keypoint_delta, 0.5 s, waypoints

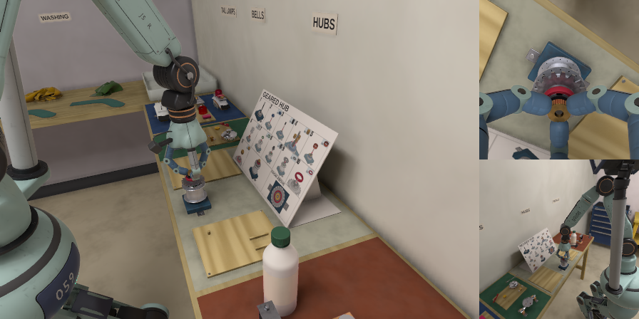R -142 399 655, 0 100 0, -37 0 93, 16, tips 0 -16 132, 14 8 132, -13 8 132. Base. Camera 490, -3 48 87, 100 6 0

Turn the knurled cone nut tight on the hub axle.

R500500500471500519529500482t500505497i491496495m508495494 B500500500
